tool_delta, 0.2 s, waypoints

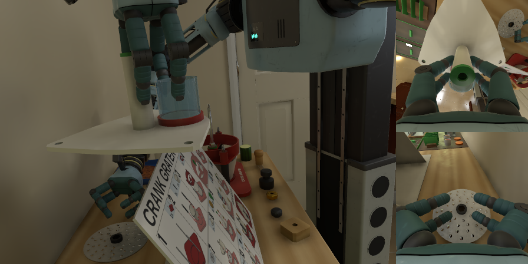R -231 355 622, -14 41 -90, -99 0 16, 34, tips 18 -25 109, 19 25 110, -19 25 110, -19 -25 110. L -55 44 365, 0 100 0, -34 0 94, 20, tips 18 18 131, 19 -18 131, -19 -29 130, -19 30 131. Base. Camera 414, -3 27 96, 99 10 0

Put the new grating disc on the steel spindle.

R489498531500499500501t500500500i500500500m500500500r500500500 L500500500501500501485t501483494i501529485m501532488r501468488 B500500500
